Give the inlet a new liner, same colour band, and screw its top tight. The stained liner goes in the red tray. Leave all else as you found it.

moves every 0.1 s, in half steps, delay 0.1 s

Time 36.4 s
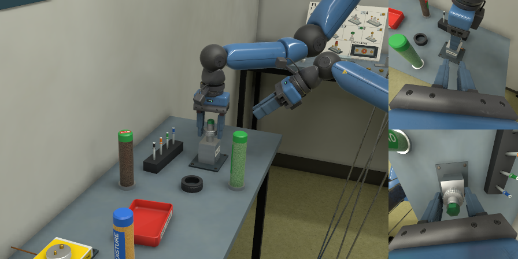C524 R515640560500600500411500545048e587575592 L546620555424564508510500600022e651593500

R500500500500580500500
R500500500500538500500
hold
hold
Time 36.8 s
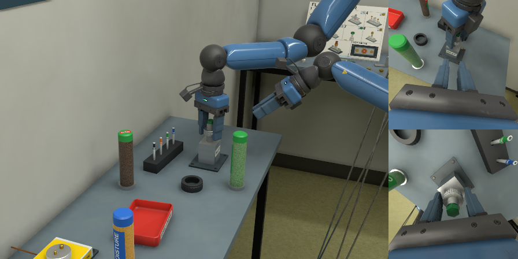C524 R515640560500600500433500574048e587575592 L546620555424564508510500600022e651593500

R500498500499498502460
R500498500499500502460
R502500501500500500460
hold
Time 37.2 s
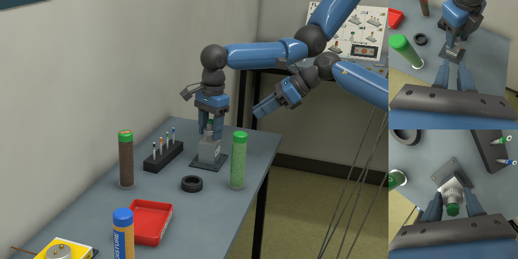C524 R515640560500600500433500574038e588575593 L546620555424564508510500600022e651593500

R500500500500500500490
R500500500500500500490
R500500500500476500490
R500500500500432500500
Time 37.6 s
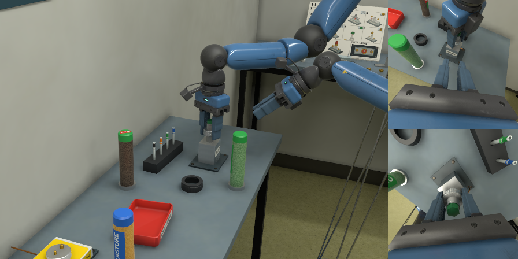C524 R515640560500600500431500572037e588575593 L546620555424564508510500600022e651593500

R500500500500404500500
R500500500500396500500
R500500500500396500500
R500500500500396500500
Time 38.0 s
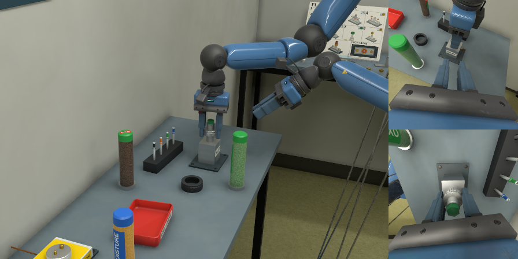C524 R515640560500600500400500499037e588575593 L546620555424564508510500600022e651593500

R500500500500396500500
R502500501500396500500
R502500501500394500500
R502500501500394500500
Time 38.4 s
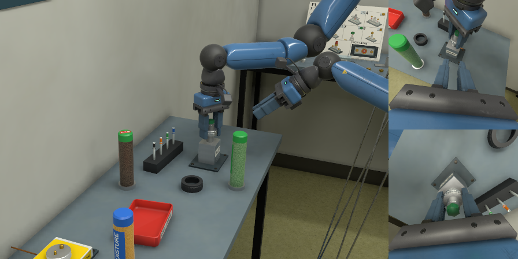C524 R515640560500600500425500434037e588575593 L546620555424564508510500600022e651593500

R502500501500396500500
R502500501500396500500
R502500501500394500500
R502500501500394500500
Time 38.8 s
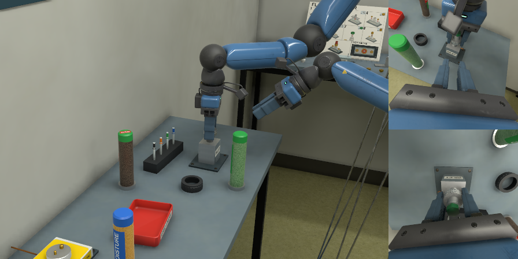C524 R515640559500600500506500400037e587575592 L546620555424564508510500600022e651593500

R502500501500396500500
R502500501500396500500
R502500501500396500500
R502500501500396500500
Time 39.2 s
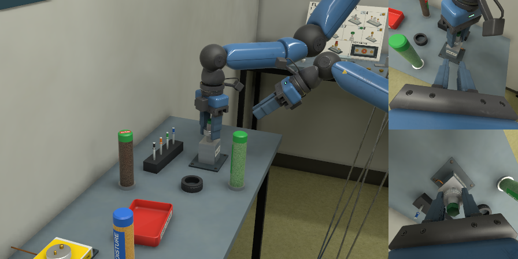C524 R515640559500600500576500435037e587575592 L546620555424564508510500600022e651593500

R502500501500394500500
R501500503500396500500
R501500503498396499500
R501500503498396499500
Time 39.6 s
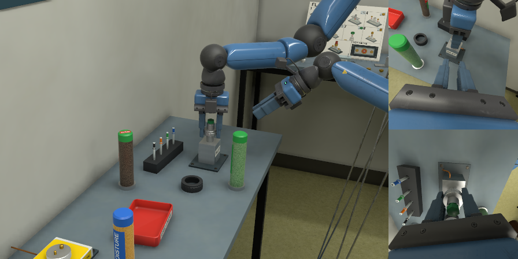C524 R515640559500600500599500510037e588575593 L546620555424564508510500600022e651593500

R501500503500396500500
R501500503500394500500
R499500502500394500500
R499500502500396500500
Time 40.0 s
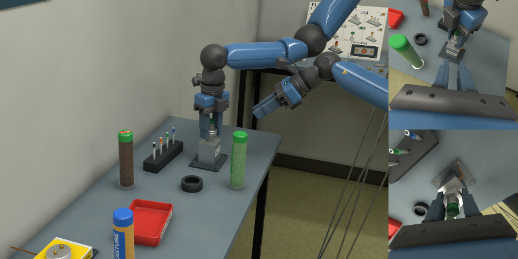C524 R515640559500600500561500579037e588575593 L546620555424564508510500600022e651593500

R499500502500396500500
R499500502500396500500
R499500502500420500500
R500500500500462500500
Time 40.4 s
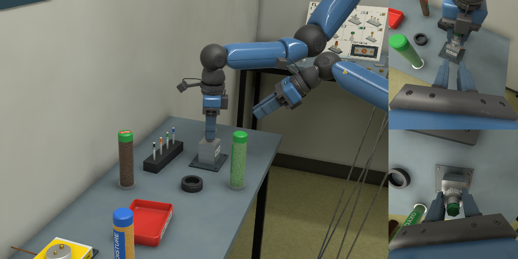C524 R515640559500600500493500600037e588575593 L546620555424564508510500600022e651593500

hold
hold
R499500502500500500511
hold
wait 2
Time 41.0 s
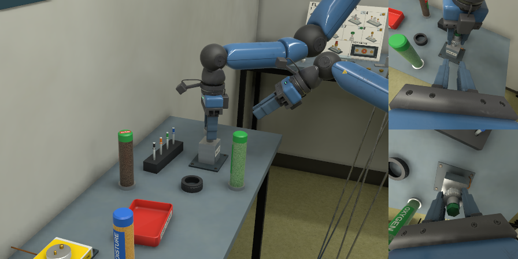C524 R515640559500600500489500599037e588575593 L546620555424564508510500600022e651593500

hold
hold
R501498498500508500500
R501498498500544500500
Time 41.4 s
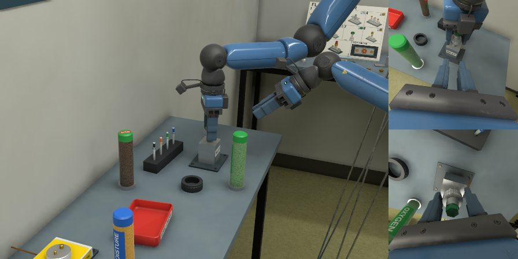C524 R515640560500600500490500599048e588575593 L546620556424564508510500600022e651593500

R501500498500584500500
R500500500500602500500
R500500500500604500500
R500500500500604500500
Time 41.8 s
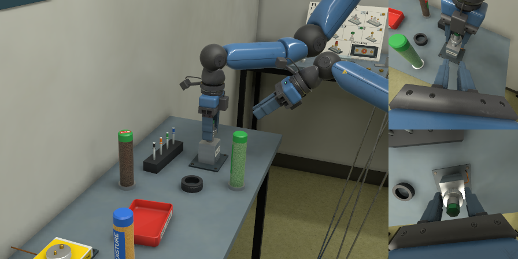C524 R515640559500600500551500586048e588575593 L546620555424564508510500600022e651593500

R502500501500604500500
R502498501500604500500
R500498500500604500500
R500500500500604500500
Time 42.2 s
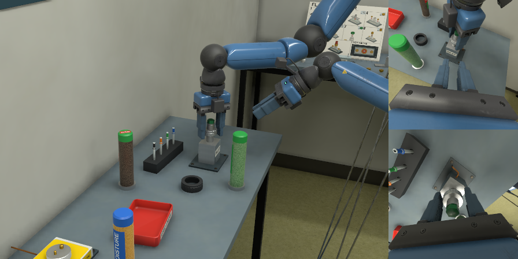C524 R515640560500600500597500523048e588575593 L546620555424564508510500600022e651593500

R500500500500606500500
R500500500500604500500
R500498500500604500500
R500498500500604500500
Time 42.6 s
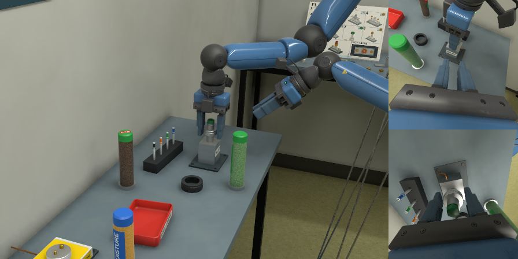C524 R515640560500600500584500446048e588576593 L546620555424564508510500600022e651593500

R500500500500604500500
R500500500500606500500
R500500500500606500500
R500498500498604499500
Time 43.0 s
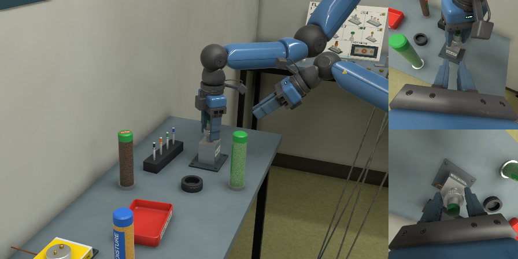C524 R515640560500600500519500402048e588575593 L546620555424564508510500600022e651593500

R500498500498604499500
R502500501500604500500
R502500501500604500500
R500500500500604500500
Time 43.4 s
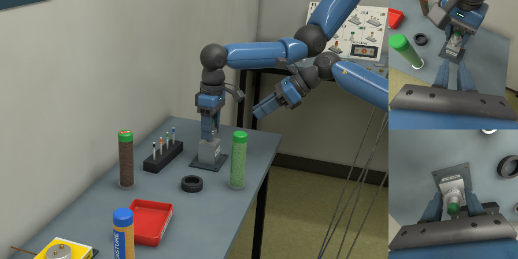C524 R515640560500600500442500418048e588576593 L546620555424564508510500600022e651593500

R500500500500604500500
R500498500500604500500
R500500500500606500500
R500500500500606500500
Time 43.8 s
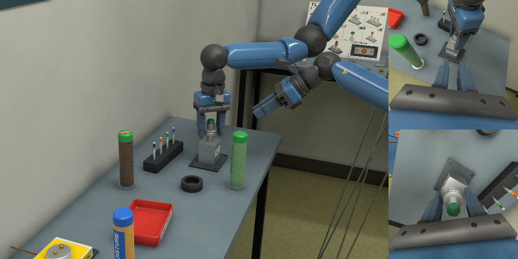C524 R515640560500600500403500475048e588575593 L546620555424564508510500600022e651593500

R500498500500604500500
R500498500500604500500
R500500500500596500500
R500500500500560500500
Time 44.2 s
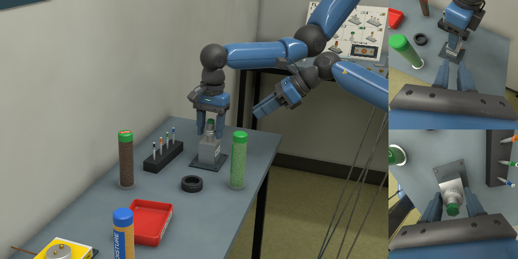C524 R515640560500600500421500561048e588575593 L546620555424564508510500600022e651593500

hold
hold
R502500501500500500460
R502500501500500500460
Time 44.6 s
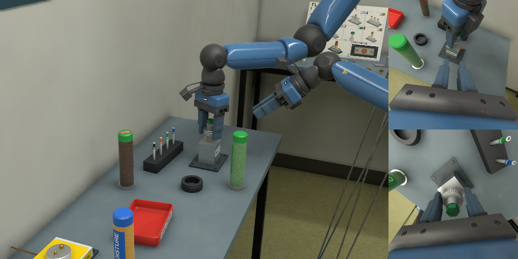C524 R515640560500600500433500574048e588575593 L546620555424564508510500600022e651593500

R500500500500500500460
R500498500500500500460
hold
hold
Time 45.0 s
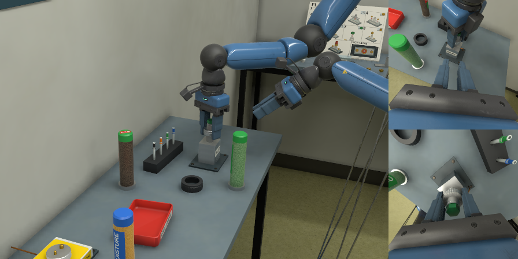C524 R515640560500600500433500574037e588575593 L546620555424564508510500600022e651593500

R500498500500492500500
R500498500500454500500
R500498500500414500500
R500498500500398500500
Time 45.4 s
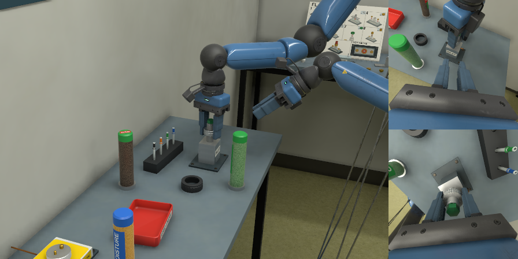C524 R515640560500600500417500555037e588575593 L546620555424564508510500600022e651593500

R500498500500396500500
R500498500500396500500
R500498500500396500500
R501498498500396500500
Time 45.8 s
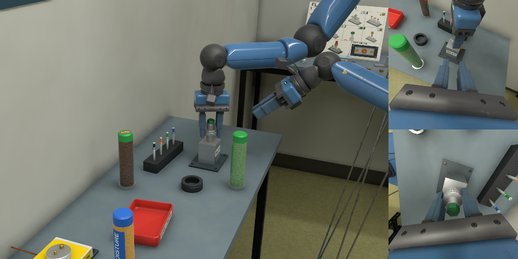C524 R515640560500600500405500469037e588575593 L546620555424564508510500600022e651593500

R503498499500396500500
R503498499500394500500
R502498501500394500500
R502498501500396500500
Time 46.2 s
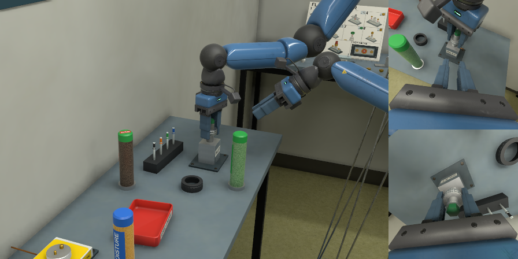C524 R515640560500600500457500410037e588575593 L546620555424564508510500600022e651593500

R502498501500396500500
R502498501500396500500
R502498501500396500500
R502498501500396500500
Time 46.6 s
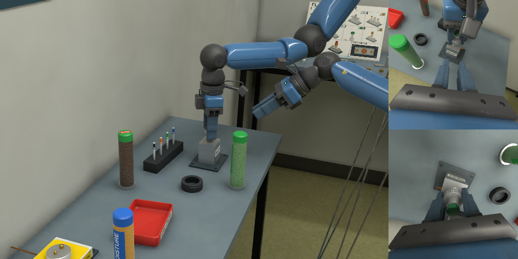C524 R515640559500600500535500406037e588575592 L546620555424564508510500600022e651593500

R502498501500394500500
R502498501500394500500
R502498501500396500500
R501498503500396500500
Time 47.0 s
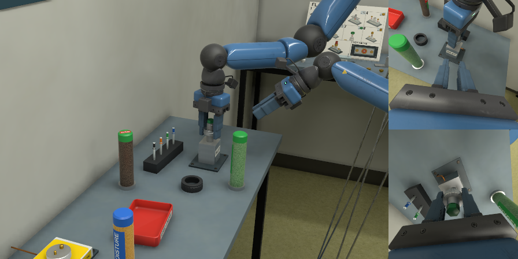C524 R515640559500600500592500461037e588575593 L546620555424564508510500600022e651593500

R501496503500396500500
R501496503500396500500
R501494503500396500500
R501494503500396500500
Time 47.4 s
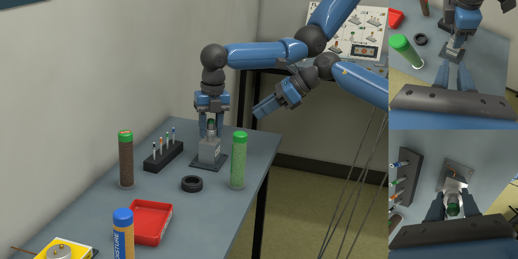C524 R515640559500600500592500539037e588576593 L546620555424564508510500600022e651593500

R501492503500394500500
R499492502500394500500
R499490502500396500500
R499496502500396500500
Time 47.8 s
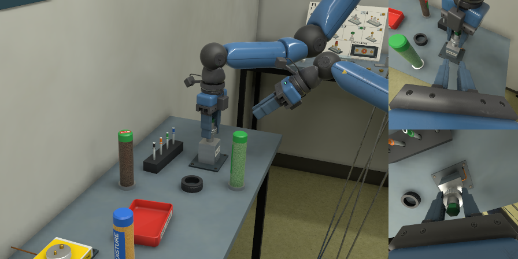C524 R515639559500600500544500590037e588575593 L546620555424564508510500600022e651593500

R500498500500402500500
R500498500500440500500
hold
hold
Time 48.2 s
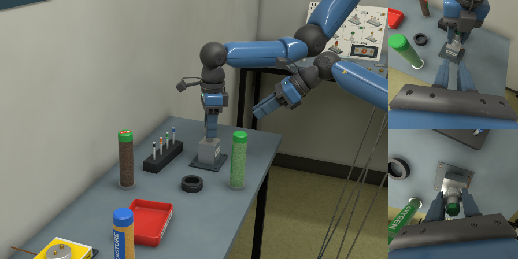C524 R515638560500600500489500599037e588575593 L546620555424564508510500600022e651593500

hold
hold
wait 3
R503486499
R502472501
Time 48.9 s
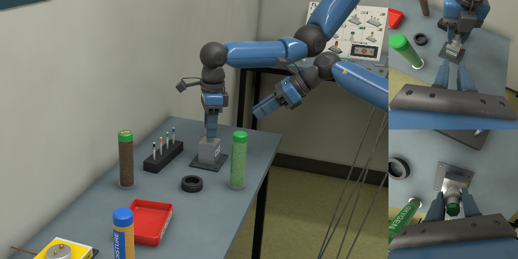C524 R515637560500600500489500599037e588575593 L546620555424564508510500600022e651593500

R502458501499500502500
R505448504499500504500
R517456517497504509500
R531472531492508516500
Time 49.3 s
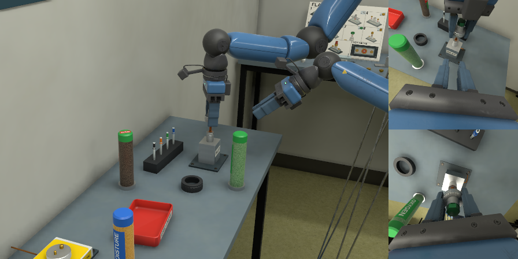C524 R517628561496600498490501600037e592579595 L546620555424564508510500600022e651593500

R544484542489512524500
R552490549487516529500 L502498501
R555492552486516531500
R555490554486516531500
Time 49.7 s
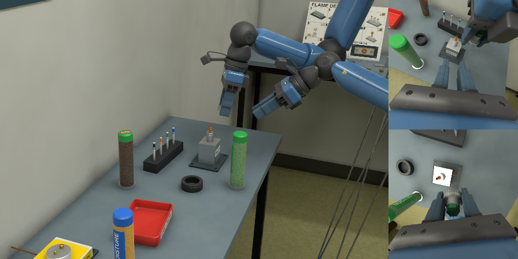C524 R528625572474596490500510599037e614590606 L546620555424564508510500600022e651593500

R553490553486514531500
R553490553486514531500 L498500499
R553488553486516531500 L489502500
R553488553488516532500 L475502504
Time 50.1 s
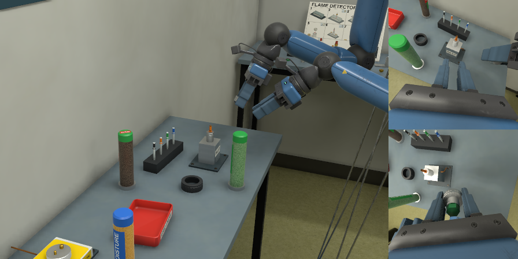C524 R539622584451586485508522597037e642594617 L545620555424564508510500600022e651593500

R554490552489514530500 L455506507
R549490548488514527500 L436510511
R534492536491510520500 L428510512
R520494522495506513500 L430510511500502500500
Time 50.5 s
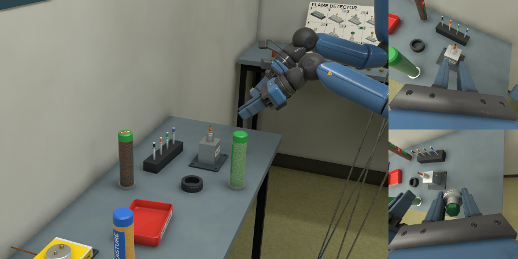C524 R550620594433573483512532594037e666589622 L532622558424564508510500600022e642594508

R509498510 L447508506
L467504503
R501500498500500500500 L487502502
hold
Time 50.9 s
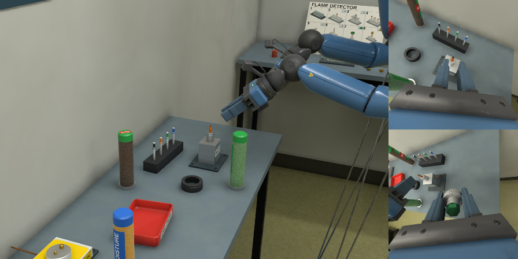C524 R551620595431571484512533594037e669588623 L524623559424564508511500599022e636594511

L503498499
R500498500
L500500500
L493506502
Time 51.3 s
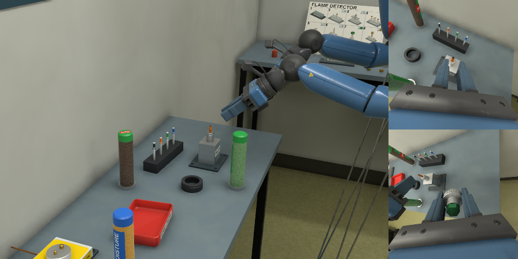C524 R551620595431571484512533594037e669588623 L524623558424564508511500599022e636594511

L487510502
L478518503
L469526504500500500497
L466526505
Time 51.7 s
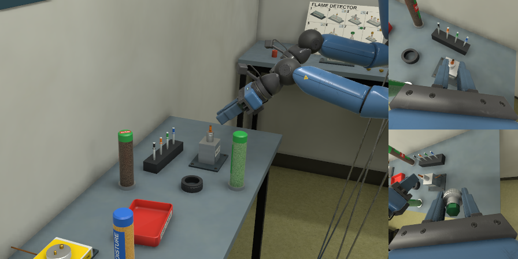C524 R551620595431571484512533594037e669588622 L519628559424564508511500599022e632593513

L471524504
L478520503
L485512501
hold
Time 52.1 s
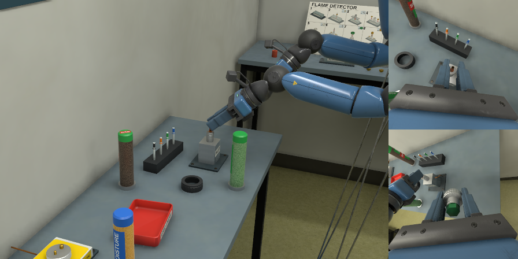C524 R551620595431571484512533594037e669588622 L513632560424564508511500599019e628593516

L500500500
L500498500500500500481
hold
hold
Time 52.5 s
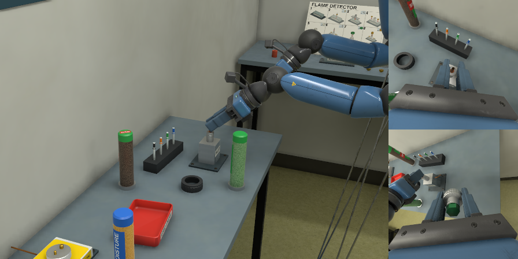C524 R551620595431571484512533594037e669588622 L513632560424564508511500599012e628592516

hold
hold
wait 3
L500490500
L500478500
